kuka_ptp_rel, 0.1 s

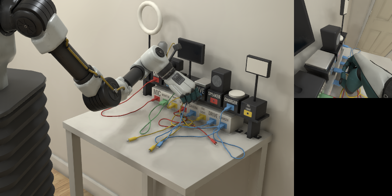R joints 19 25 73 -21 -88 125, 456 -565 91, 39 -26 -88, -55 -84 1, 0, tips 17 38 105, 19 52 107, 7 44 68, -10 40 60, -21 40 55. Torso joints 422. Base. Camera -1127 -806 809, 88 23 -41, 26 -97 1

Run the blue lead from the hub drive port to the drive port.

PTP_REL {A1 0.50, A2 -1.12, A3 -1.85, A4 -4.11, A5 0.64, A6 -0.21}
SET_ring({ring_x 0.1, ring_y 0.9, ring_z -1.5})
SET_little({little_x -0.4, little_y 1.0, little_z -1.1})
